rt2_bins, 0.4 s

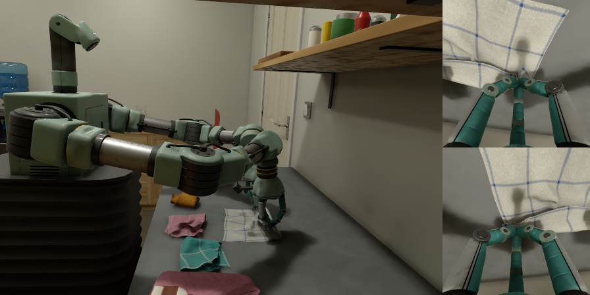R 625 -73 47, 13 1 -99, 64 76 9, 0, tips 0 -9 144, 6 4 143, -5 3 143. L 625 91 42, 15 -3 -99, -63 77 -12, 3, tips 0 13 144, 6 0 147, -9 1 147. Base. Camera 386 -898 443, 10 98 -20, 100 -9 4

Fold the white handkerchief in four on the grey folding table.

0 105 129 118 126 143 123 255 128 128 128 128 128 128 128 128 128 112 130 121 129 140 132 236 128 128 128 128 128 128 128 128 128 128 128 128
